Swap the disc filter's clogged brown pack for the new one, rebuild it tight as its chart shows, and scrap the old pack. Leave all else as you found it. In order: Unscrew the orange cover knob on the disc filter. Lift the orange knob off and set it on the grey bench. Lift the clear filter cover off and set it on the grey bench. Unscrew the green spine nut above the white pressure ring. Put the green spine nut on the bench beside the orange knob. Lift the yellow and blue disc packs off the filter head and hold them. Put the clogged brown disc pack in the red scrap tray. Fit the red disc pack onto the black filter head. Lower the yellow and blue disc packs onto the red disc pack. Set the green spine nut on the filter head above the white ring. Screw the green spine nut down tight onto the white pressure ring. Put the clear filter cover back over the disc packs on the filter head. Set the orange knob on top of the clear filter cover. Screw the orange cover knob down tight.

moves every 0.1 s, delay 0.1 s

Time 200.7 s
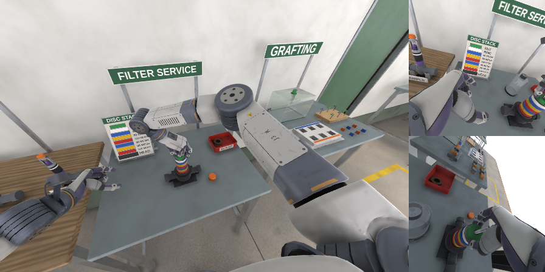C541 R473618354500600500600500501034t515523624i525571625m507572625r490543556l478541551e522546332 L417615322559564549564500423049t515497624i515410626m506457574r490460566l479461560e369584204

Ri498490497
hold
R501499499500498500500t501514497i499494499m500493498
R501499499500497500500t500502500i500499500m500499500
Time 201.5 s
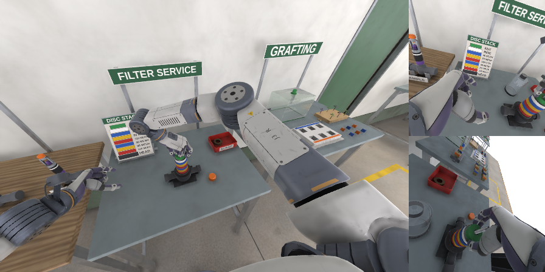C541 R473618354500600500599500513040t516519624i525574625m506575625r490543556l478541551e522545332 L417615322559564549564501423049t515497624i515410626m506457574r490460566l479461560e368584204

R501500500500447500500i499504500r500498506l501498505e523478504
R500499500500442500500t500499500i499501500r500499504
R501500500500441500500r500497504
R500500500500441500500t500501500r500498503l500500502e545494508
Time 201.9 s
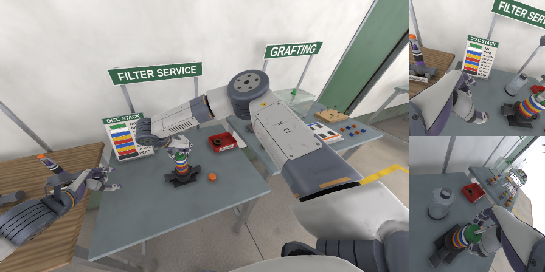C541 R473618355500600500569500572050t515514624i524579625m506579625r490541561l479539556e530538334 L417615322559564549564501423049t515497624i515410626m506457574r490460566l479461560e368584204

R500500500500441500500r500499503
R500500500500441501500r500500502l500500502
R501500500500440501500r500500502l500500502e554495501
R501500500500440500500r500500502
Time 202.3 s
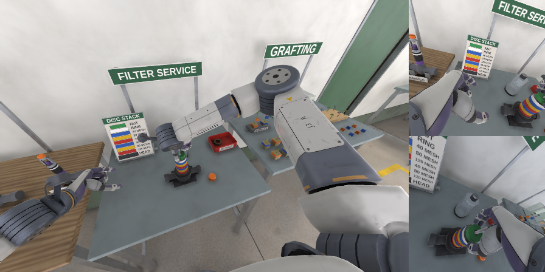C541 R473618355500600500488500599049t515515624i524579625m506579625r490539564l479539558e553536336 L417615322559564549564501423049t515497624i515410626m506457574r490460566l479461560e368584204

R500499500500442500500r500501501l500500502e546496496
R500500500500446500500r500501501
R500500501499451501500e526492494
R500501501499458501500
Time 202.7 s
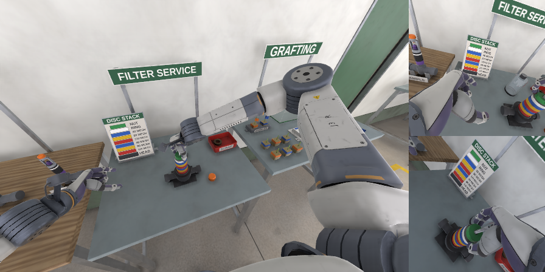C541 R473618354501600500431500572049t515515624i524579625m506579625r490540566l478539560e565535335 L417615322559564549564501423049t515497624i515410626m506457574r490460566l479461560e368584204

R500500502499465501500
R500499502500469501500
R500499502500470500500e509519503
R500500502500469500500
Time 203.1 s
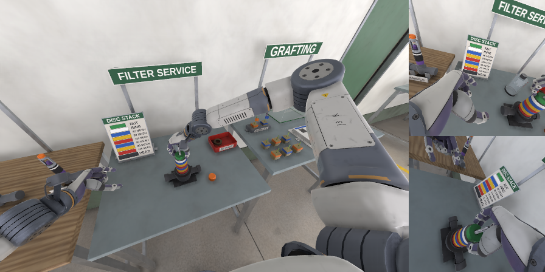C541 R473618354500600500406500533049t515515624i524579625m506579625r490540566l478539560e569533334 L417615322559564549564501423049t515497624i515410626m506457574r490460566l479461560e368584204

R500501501500467500500
R500500501500465501500
R500500500500462501500
R500500500500455500500e481529506
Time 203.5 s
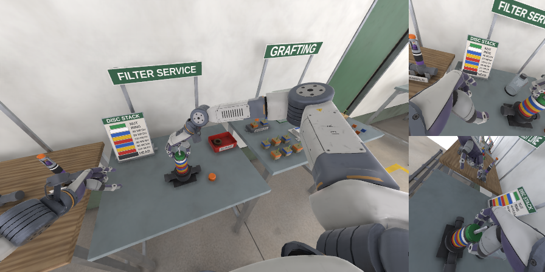C541 R473618355500600500400500491049t515515624i524579625m506579625r490540566l478539560e572546336 L417615322559564549564501423049t515497624i515410626m506457574r490460566l479461560e368584204

R500501499500447500500
R499500500500441500500
R499501500500440500500e445513504
R499500500500440500500
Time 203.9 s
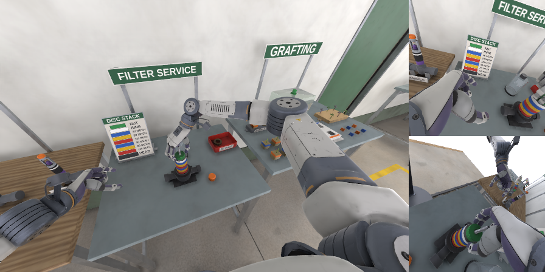C541 R473618355500600500436500423049t515515624i524579625m506579625r490540566l478539560e557558339 L417615322559564549564501423049t515497624i515410626m506457574r490460566l479461560e368584204

R500499500501440500500
R500500499501440499500e438502493
R500500500501439499500
R500500501501439499500e445493488
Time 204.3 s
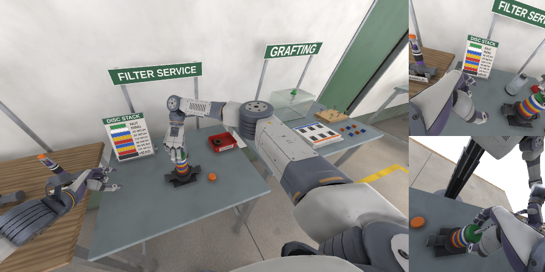C541 R473618354499600500498500400049t515515624i524579625m506579625r490540566l478539560e540559338 L417615322559564549564501423049t515497624i515410626m506457574r490460566l479461560e368584204

R500500501501440499500
R500499501502440499500
R501499501502446499500e481488493
R501499501501465499500
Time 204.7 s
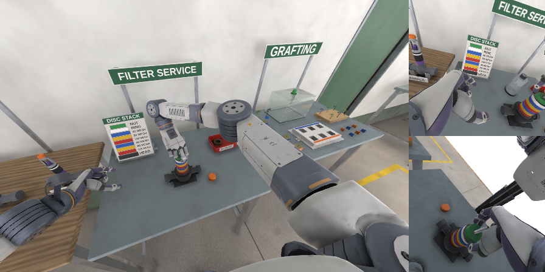C541 R473618354499600499569500428049t515515624i524579625m506579625r490540566l478539560e523557333 L417615322559564549564501423049t515497624i515410626m506457574r490460566l479461560e368584204

hold
R500500501
hold
Rt500502500i500498500m500498500
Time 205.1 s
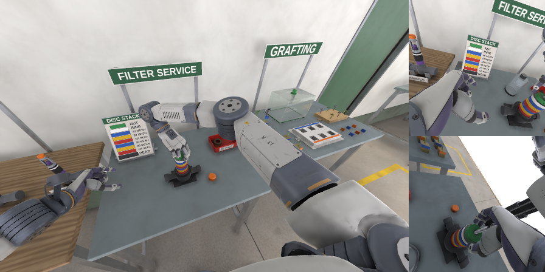C541 R473618354500600499583500444049t515515624i524579625m506579625r490540566l478539560e521555332 L417615322559564549564501423049t515497624i515410626m506457574r490460566l479461560e368584204

R500500500501501500500t500508500i500492500m500492500
R500500500501503500500t501511499i500495500m500495499r500500499l501500499
R500500501501510500500t500504500i500496500m500495500r499500500l501500500
R501500501500519500500t500498500i500501500m500495500
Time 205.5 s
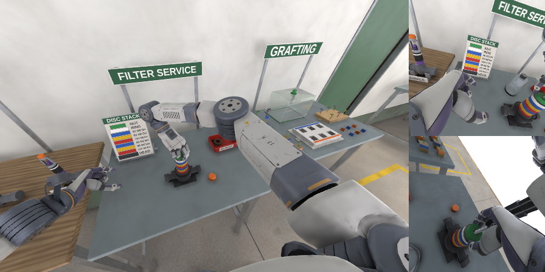C541 R473618355500600501580500440039t515520624i524574625m506573625r490540566l479539559e521555332 L417615322559564549564501423049t515497624i515410626m506457574r490460566l479461560e368584204

R501500500500533500500t500501500i500499500m500499500
R500500500500547500500t501515497i499493499m500494498r500500498l500500498e517507506
R499501500500557500500t502524494i499489498m500490496r501500497
R500501501500560500500t502516497i499493499m500493498l501500497e541505512
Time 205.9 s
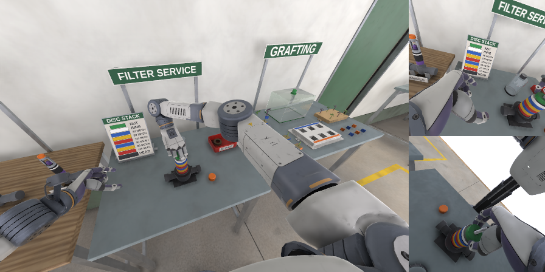C541 R473618355500600501546500411036t514521624i524573625m506573625r490540565l479539559e524557334 L417615322559564549564501423049t515497624i515410626m506457574r490460566l479461560e368584204

R500500500500560500500t502518496i499490498m499491497r500500497l501501497
R500500500500560500500t502521495i499489498m499489497r500500497e558500510
R500500500500560501500t503525493i498487497m499487496l500500498
R500500500500561501500t503528491i498485496m500486495r500500497l500500498e565494503
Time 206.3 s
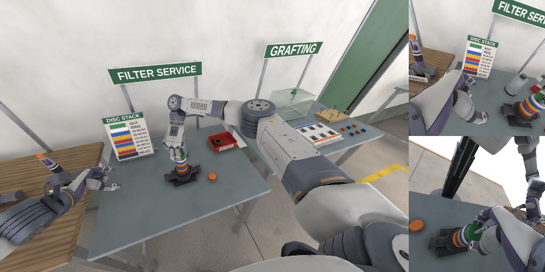C541 R473618355501600500470501405035t515522624i524572625m506572625r490540561l479540555e541559338 L417614322559564549564501423049t515497624i515410626m506457574r490460566l479461560e368584204

R500500500500560501500t503532489i498483495m499484494l500500498
R500500500500560501500i498483496r500501497l500501498e556485495
R500500500500556501500l500501498
R500500500500551501500t502527492i498486497m500487496r500501498l500501498e531470493
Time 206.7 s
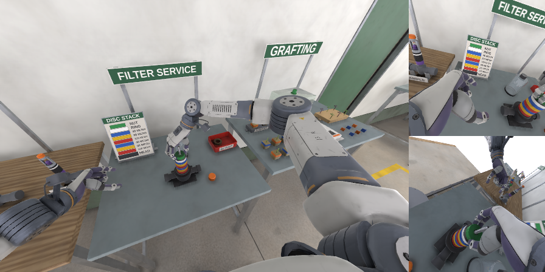C541 R473618355501600500411501454035t515523624i524572625m506572625r490540558l479540553e564556338 L417615322559564549564501423049t515497624i515410626m506457574r490460566l479461560e368584204

R499500501500546500500t502523493i499487497m500489496l500501498e516459493
R499500501500539500500t502522494i499488497m500489497r499501499
R500500501500533500500t501518495i499490498m500491497l500501499e493457494
R500500500500529500500r499501499
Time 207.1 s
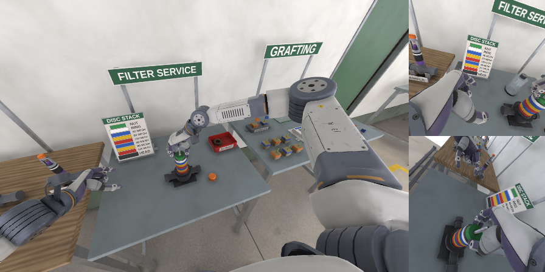C541 R473618355501600499400501509035t515522624i524572625m506572625r490541557l478542551e572543336 L417615322559564549564501423049t515497624i515410626m506457574r490460566l479461560e368584204

R500500500500528500500t501517496i499491498r500502499e488470495
R500501500500529500500t501519495i499490498e495493499
R500501500500532500500t502520495i499489498m500490497e505514503
R501500501500535500500t503523494i498488498m500489497e503522505
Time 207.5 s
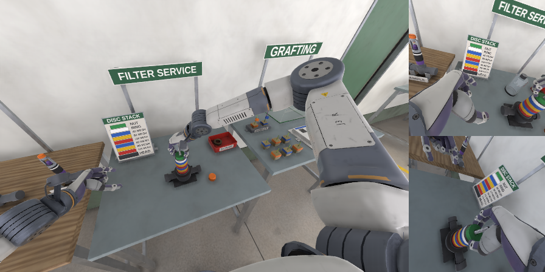C541 R473618354500600499413501549035t514522624i524572625m506573625r490543556l478542551e569534335 L417615322559564549564501423049t515497624i515410626m506457574r490460566l479461560e368584204

R500500501500539500500t504527492i498486497m499486496
R500500501500548500500t504530490i498484496m499485495
R500500500500555500500e464505506
R500500501500559500500t502522494i498488497m500489496
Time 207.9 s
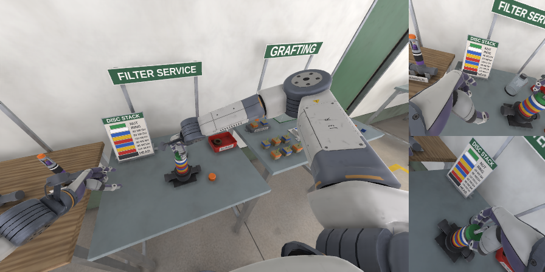C541 R473618355500600499454500589035t515523624i524572625m506572625r490543556l478542551e563539337 L417615322559564549564501423049t515497624i515410626m506457574r490460566l479461560e368584204

R500500501500561500500t502525493i498487497m500488496e447503503
R500500501500560499500t502527492i498486497m499487496
R500500500500560499500t502528491i498486496e447509498
R500500500500560499500
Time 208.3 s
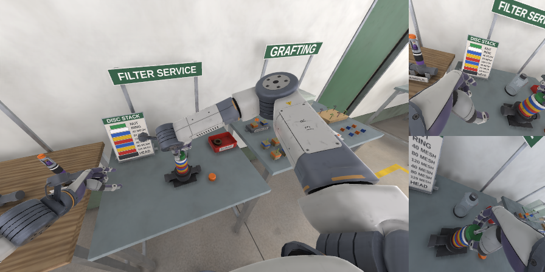C541 R473618355499600500530500595035t515522624i524572625m506572625r490543556l478542551e544541337 L417615322559564549564501423049t515497624i515410626m506457574r490460566l479461560e368584204

R500500500500561499500t503527492i498487497m500488496e457516495
R501500500500561500500t503523493i499488497m500489496
R501500500500561500500t503526492i499487497m500488496e463512492
R501501500500560499500e465501489
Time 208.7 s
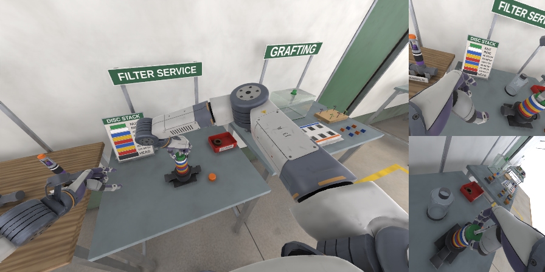C541 R473619355499600500584501554035t515522624i524572625m506572625r490543556l478542551e532547336 L417615322559564549564501423049t515497624i515410626m506457574r490460566l479461560e368584204

R500500500500551499500e471494489
R500500500500532500500
Rt502524493i498488497m500489496
Rt502517496i499491498m500492498
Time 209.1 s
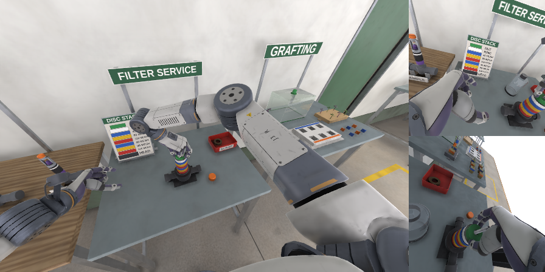C541 R473618355500600500600500500035t514522624i524572625m506572625r490543556l478542551e522546332 L417615322559564549564501423049t515497624i515410626m506457574r490460566l479461560e368584204

hold
Rt502515497i499493499m500493498
R500500500500498500500t501506499i499497499m500497499
R500500500500496500500t500499500i500501500m500501500
R500500500500489500500t500498500i500503500m500503500
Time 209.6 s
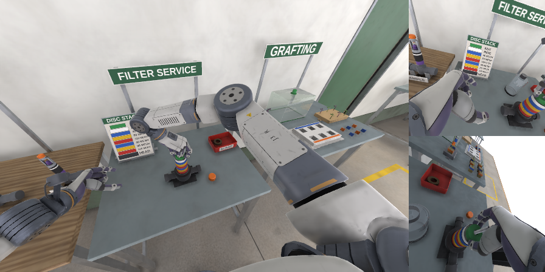C541 R473618355500600500600500500036t515521624i524572625m506572625r490543556l478542551e522546332 L417615322559564549564501423049t515497624i515410626m506457574r490460566l479461560e368584204

R500500500500480500500t499496500i500504500m500505500e505491501
R500500500500466500500t499493500i500507500m500506500r500498504l500498503
R500499500500452500500t500494500i500504500m500504500r500499504l500499503e518479503
R501500500500443500500t500497500r500498507l501498506
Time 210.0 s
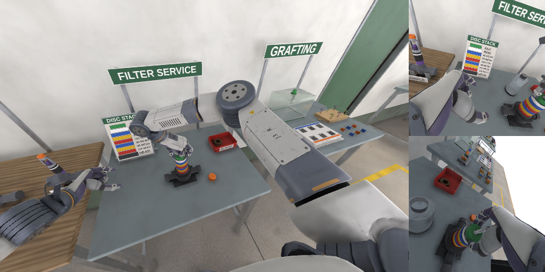C541 R473618355500600500597500524045t515517624i524577625m506577625r490543556l478542551e524543333 L417615322559564549564501423049t515497624i515410626m506457574r490460566l479461560e368584204

R501499500500440500500r500500504l500500504
R500500500500440500500t500501500r500500504e543491508
R500500500500440500500r500500502l500500502
R500500500500441500500r500500502
